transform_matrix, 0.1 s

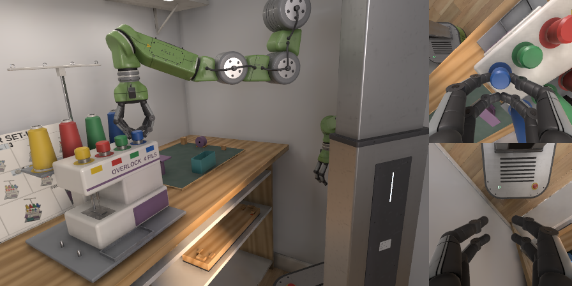R 229 -118 686, 0 0 -100, 0 100 0, 40, tips 18 -28 146, 18 28 147, -18 28 147, -18 -28 147. L 103 689 1052, -1 1 -100, 3 100 1, 25, tips 19 20 146, 18 -22 145, -18 -5 141, -18 6 141. Base. Camera -742 719 1236, 92 -29 -27, -32 -94 -7
right matrix: -1.000 -0.001 0.001 0.229 -0.001 1.000 0.000 -0.118 -0.001 0.000 -1.000 0.686; gripper: 0.040; thumb: 0.018 -0.028 0.146; index: 0.018 0.028 0.147; middle: -0.018 0.028 0.147; ring: -0.018 -0.028 0.147
left matrix: -0.999 0.032 -0.005 0.103 0.032 0.999 0.009 0.689 0.006 0.009 -1.000 1.052; gripper: 0.025; thumb: 0.019 0.020 0.146; index: 0.018 -0.022 0.145; middle: -0.018 -0.005 0.141; ring: -0.018 0.006 0.141
base: 0.000 0.000 0.000

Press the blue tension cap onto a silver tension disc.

right matrix: -1.000 -0.001 0.000 0.229 -0.001 1.000 -0.001 -0.117 0.000 -0.001 -1.000 0.687
left matrix: -0.999 0.032 0.003 0.103 0.032 0.999 0.001 0.689 -0.003 0.001 -1.000 1.055; gripper: 0.011; thumb: 0.019 -0.001 0.137; index: 0.018 0.009 0.132; middle: -0.018 0.007 0.135; ring: -0.018 -0.007 0.134
